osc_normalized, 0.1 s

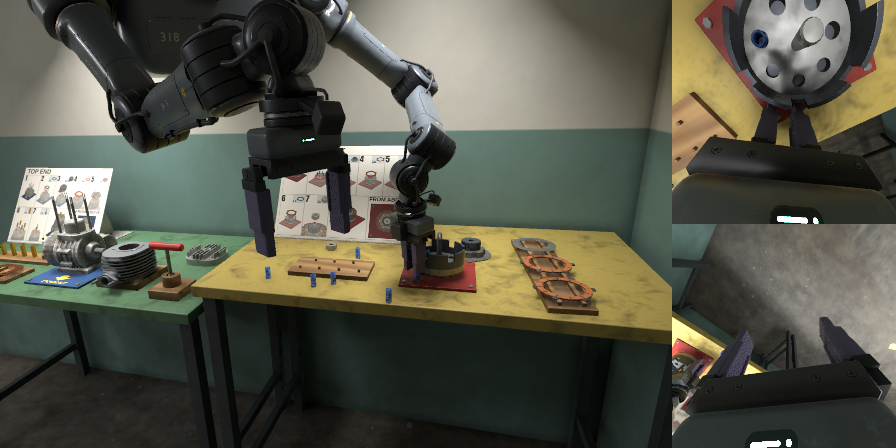R 603 -45 275, 2 3 -100, 15 -99 -3, 94. L 325 350 44, -1 10 -99, 100 4 -1, 21. Base. Camera 1041 -244 431, -84 46 -29, 49 87 -4

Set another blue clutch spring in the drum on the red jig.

[0.000, 0.000, 0.000, 0.000, 0.000, 0.000, -1.00, 0.001, -0.004, -0.010, 0.000, 0.000, 0.000, 0.56, 0.000, 0.000, 0.000]
